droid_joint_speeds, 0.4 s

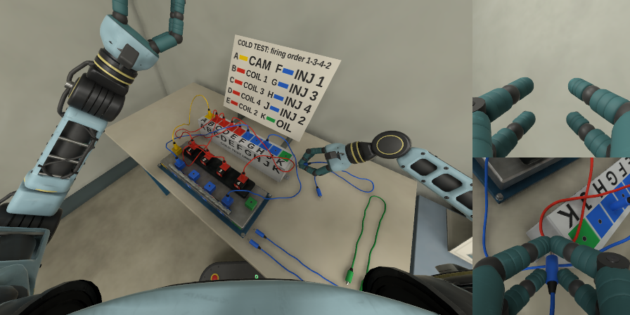R joints -9 74 3 119 102 -59 3, 435 -253 954, 29 61 -74, 89 12 45, 0, tips 18 -6 130, 19 5 130, -19 13 132, -19 -12 132. L joints 41 46 -25 120 -5 6 91, 506 102 1362, 44 -67 60, 16 -60 -78, 30, tips 19 23 131, 19 -24 131, -19 -24 131, -19 23 131. Torso joints 706. Base. Head -2 52. Camera 128 -3 1399, 61 -2 -79, -4 -100 0

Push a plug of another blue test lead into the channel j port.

[1.11, -0.28, -0.80, 0.22, -0.71, -0.60, 0.27, 1.00, 0.000, 0.000, 0.000, 0.000, 0.000, 0.000, 0.000, 0.000, 0.000, 0.000, 0.000, 0.000, 0.00, 0.00, 0.00, 0.00, 0.00, 0.00, 0.00, 0.73, 0.000, 0.000, 0.000, 0.000, 0.000, 0.000, 0.000, 0.000, 0.000, 0.000, 0.000, 0.000, 0.000, 0.000, 0.000, 0.000, 0.00, 0.00]
